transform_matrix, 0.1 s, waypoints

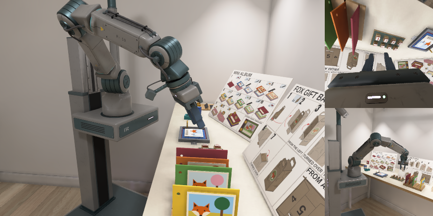R 568 -200 166, 30 33 -89, -73 68 1, 30. Base. Camera 791 -773 370, -50 83 -26, 86 52 0
matrix: -0.615 -0.729 0.302 0.568 -0.648 0.685 0.333 -0.200 -0.449 0.009 -0.893 0.166; gripper: 0.030
base: 0.000 0.000 0.000

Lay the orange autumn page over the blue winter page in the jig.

matrix: -0.744 -0.517 0.424 0.604 -0.444 0.856 0.266 -0.281 -0.500 0.009 -0.866 0.163
base: 0.000 0.000 -0.001
